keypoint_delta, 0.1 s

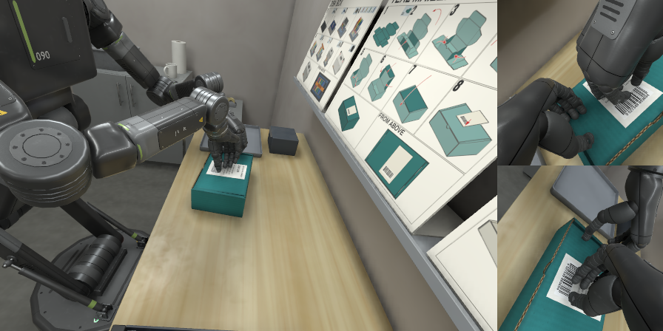R -33 394 582, 13 98 -15, 21 13 97, 11, tips 15 34 125, 22 60 125, 4 60 125, -12 60 121, -27 62 109. L -15 395 674, -4 98 -17, -93 3 37, 29, tips 15 -24 124, 21 -69 125, 4 -68 125, -13 -70 122, -28 -72 109. Base. Camera 1303, 7 55 83, 99 -13 0

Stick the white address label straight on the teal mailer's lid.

R484503502499499500499500500t500500500i500500500l500500500 L501505501493500502502501499t500500500i500500500m499492503r500500500l500500500 B500500500
